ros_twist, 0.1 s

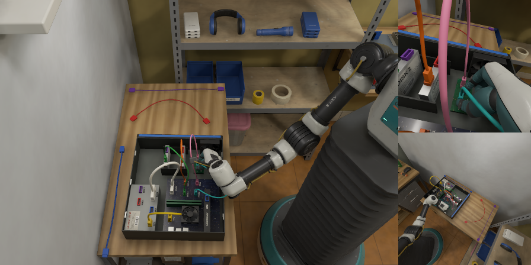R 499 -381 46, 32 -32 -89, -64 -77 4, 0, tips 14 36 125, 16 57 126, 7 45 62, -10 43 56, -22 42 51. Base. Camera 842 226 1215, -29 -52 -81, -87 50 0

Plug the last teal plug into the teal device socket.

twist: {linear: {x: 0.005, y: 0.003, z: -0.012}, angular: {x: 0.00, y: 0.00, z: 0.00}}
gripper: {position: 0.000}
thumb: {thumb_x: 0.000, thumb_y: 0.000, thumb_z: 0.000}
index: {index_x: 0.000, index_y: 0.000, index_z: 0.000}
middle: {middle_x: 0.000, middle_y: 0.000, middle_z: 0.000}
ring: {ring_x: 0.000, ring_y: 0.000, ring_z: 0.000}
little: {little_x: 0.000, little_y: 0.000, little_z: 0.000}
cmd_vel: {linear: {x: 0.000, y: 0.000}, angular: {z: 0.00}}
